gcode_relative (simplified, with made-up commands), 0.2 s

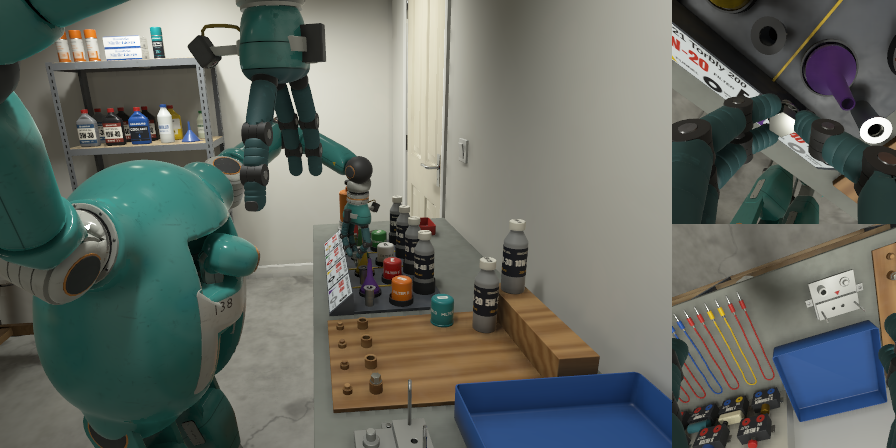R 388 -327 493, 0 0 -100, 0 100 0, 126, tips 0 -75 146, 12 74 147, -12 74 147. L 314 426 130, -7 6 -100, 79 -61 -10, 8, tips 0 14 146, 12 -10 147, -12 -11 147. Base. Camera 534 -736 572, -22 93 -29, 98 22 -4

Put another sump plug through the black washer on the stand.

T2 G91 G1 X7.3 Y34.1 Z-7.8 A-0.2 B-0.2 C3.1 S0.0
